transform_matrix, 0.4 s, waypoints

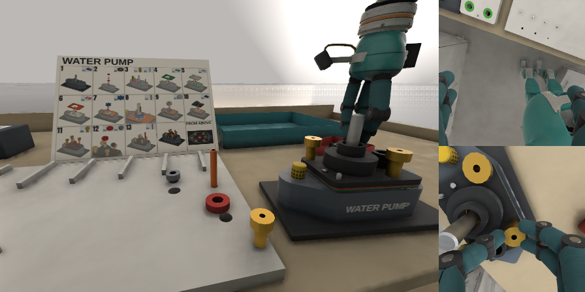R 344 -395 111, -1 0 -100, 69 -72 0, 15, tips 0 -16 145, 12 15 146, -12 17 146. L 344 275 398, 0 0 -100, 0 -100 0, 126, tips 0 75 145, 12 -74 147, -12 -74 147. Base. Head -29 18. Camera 190 -45 190, 83 -45 -31, -48 -88 0
right matrix: 0.719 0.695 -0.007 0.344 0.695 -0.719 -0.002 -0.395 -0.007 -0.003 -1.000 0.111; gripper: 0.015; thumb: 0.000 -0.016 0.145; index: 0.012 0.015 0.146; middle: -0.012 0.017 0.146
left matrix: 1.000 0.002 0.000 0.344 0.002 -1.000 -0.001 0.275 0.000 0.001 -1.000 0.398; gripper: 0.126; thumb: 0.000 0.075 0.145; index: 0.012 -0.074 0.147; middle: -0.012 -0.074 0.147
base: 0.000 0.000 0.000
head: -0.499 0.319

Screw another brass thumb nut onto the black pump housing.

right matrix: 0.543 0.840 -0.008 0.343 0.840 -0.543 -0.002 -0.396 -0.006 -0.006 -1.000 0.112; gripper: 0.020; thumb: 0.000 -0.019 0.145; index: 0.012 0.018 0.146; middle: -0.012 0.019 0.146
head: -0.496 0.317
